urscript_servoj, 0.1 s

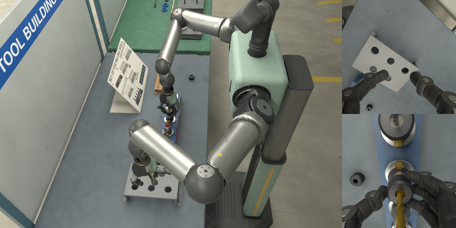R joints 87 37 -113 116 -68 -13 -15, 422 -161 146, 1 1 -100, -100 -2 -1, 33, tips 0 -24 144, 23 18 145, 0 26 147, -23 17 145. L joints 121 63 -122 118 -80 9 -7, 453 351 315, 1 0 -100, 85 52 1, 32, tips 0 26 145, 23 -103 129, 0 -24 146, -23 -102 129. Torso joints 896. Base. Camera 259 891 1346, 9 -65 -75, -99 -9 -5
servoj([1.5176, 0.6453, -1.9658, 2.0176, -1.1869, -0.2300, -0.2572]) # right
rq_move(189) # right
set_thumb([0.000, -0.024, 0.144]) # right
set_index([0.023, 0.018, 0.145]) # right
set_middle([0.000, 0.026, 0.147]) # right
set_ring([-0.023, 0.017, 0.145]) # right
servoj([2.1056, 1.1076, -2.1252, 2.0569, -1.3945, 0.1637, -0.1218]) # left
rq_move(191) # left
set_thumb([0.000, 0.026, 0.145]) # left
set_index([0.023, -0.103, 0.129]) # left
set_middle([0.000, -0.024, 0.146]) # left
set_ring([-0.023, -0.102, 0.129]) # left
set_torso([0.896])
set_base([0.000, 0.000, 0.0000])

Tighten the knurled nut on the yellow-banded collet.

servoj([1.4917, 0.6577, -1.9275, 2.0157, -1.2157, -0.2306, 0.2041]) # right
rq_move(219) # right
set_thumb([0.000, -0.013, 0.141]) # right
set_index([0.023, 0.017, 0.145]) # right
set_middle([0.000, 0.015, 0.144]) # right
servoj([2.1093, 1.1078, -2.1236, 2.0580, -1.3981, 0.1668, -0.1211]) # left
rq_move(190) # left
set_index([0.023, -0.103, 0.128]) # left
set_torso([0.894])
set_base([0.000, 0.000, 0.0003])
